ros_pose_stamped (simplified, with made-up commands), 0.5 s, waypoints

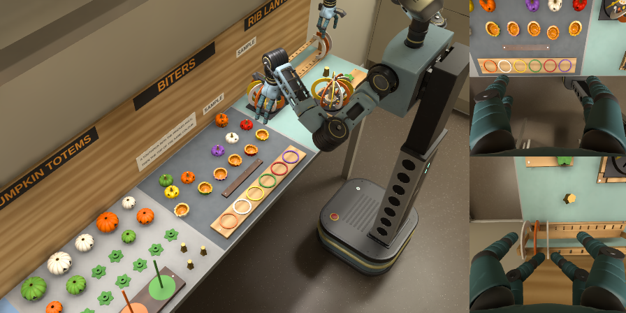R 565 -283 198, -1 0 -100, -1 100 0, 87, tips 19 -52 131, 19 51 131, -19 12 131, -19 -12 131. L 338 458 340, 0 0 -100, 0 -100 0, 112, tips 19 66 131, 19 -66 131, -19 -66 131, -19 66 131. Base. Camera -385 1499 1514, 44 -50 -75, -76 -64 -2
right_pose: {position: {x: 0.5648, y: -0.2830, z: 0.1981}, orientation: {x: 0.003, y: -1.000, z: 0.001, w: 0.004}}
right_gripper: {position: 0.0869}
right_thumb: {thumb_x: 0.0186, thumb_y: -0.0518, thumb_z: 0.1307}
right_index: {index_x: 0.0186, index_y: 0.0514, index_z: 0.1312}
right_middle: {middle_x: -0.0186, middle_y: 0.0121, middle_z: 0.1311}
right_ring: {ring_x: -0.0186, ring_y: -0.0122, ring_z: 0.1306}
left_pose: {position: {x: 0.3383, y: 0.4577, z: 0.3396}, orientation: {x: 1.000, y: 0.000, z: 0.001, w: 0.002}}
left_gripper: {position: 0.1117}
left_thumb: {thumb_x: 0.0186, thumb_y: 0.0661, thumb_z: 0.1311}
left_index: {index_x: 0.0186, index_y: -0.0661, index_z: 0.1310}
left_middle: {middle_x: -0.0186, middle_y: -0.0661, middle_z: 0.1310}
left_ring: {ring_x: -0.0186, ring_y: 0.0661, ring_z: 0.1311}
base: {forward: 0.0000, left: 0.0000, turn_left: 0.000}

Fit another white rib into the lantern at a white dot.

right_pose: {position: {x: 0.5651, y: -0.2833, z: 0.1352}, orientation: {x: 0.008, y: -1.000, z: 0.000, w: -0.001}}
right_gripper: {position: 0.0866}
right_index: {index_x: 0.0186, index_y: 0.0514, index_z: 0.1311}
right_middle: {middle_x: -0.0186, middle_y: 0.0115, middle_z: 0.1304}
right_ring: {ring_x: -0.0186, ring_y: -0.0115, ring_z: 0.1300}
left_pose: {position: {x: 0.3383, y: 0.4577, z: 0.3395}, orientation: {x: 1.000, y: 0.000, z: 0.001, w: 0.002}}
base: {forward: 0.0000, left: 0.0001, turn_left: 0.000}
